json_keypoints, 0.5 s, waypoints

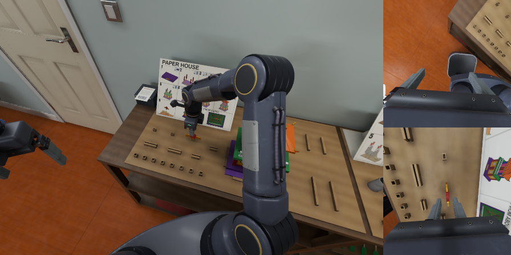R 519 -170 90, 0 0 -100, 84 -55 0, 28. L 324 278 362, 0 0 -100, 0 -100 0, 110. Base. Camera 45 -21 728, 60 -18 -78, -29 -96 0
{"right": {"points": [519.1, -170.4, 210.3, 499.2, -157.2, 90.2, 539.5, -183.5, 90.3]}, "left": {"points": [324.0, 278.2, 481.7, 323.8, 213.2, 361.7, 323.8, 343.2, 361.7]}, "base": [0.0, 0.0, 0.000]}

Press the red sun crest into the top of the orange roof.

{"right": {"points": [520.0, -171.7, 167.1, 499.9, -158.5, 47.1, 540.2, -184.8, 47.1]}, "left": {"points": [324.2, 278.1, 481.6, 324.1, 213.2, 361.6, 324.1, 343.2, 361.7]}}
